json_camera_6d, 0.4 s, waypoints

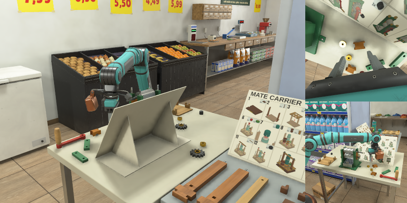R -190 97 1260, 0 95 31, -6 31 -95, 65. Base. Camera 1401, 0 -95 -31
{"arm": {"position": [-0.190, 0.097, 1.260], "rotation": [0.998, 0.017, -0.053, -0.055, 0.314, -0.948], "gripper": 0.065}, "base": [0.000, 0.000, 0.000]}

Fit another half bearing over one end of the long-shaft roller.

{"arm": {"position": [-0.200, 0.142, 1.260], "rotation": [0.987, 0.049, -0.151, -0.159, 0.312, -0.937], "gripper": 0.065}, "base": [0.000, 0.000, 0.000]}
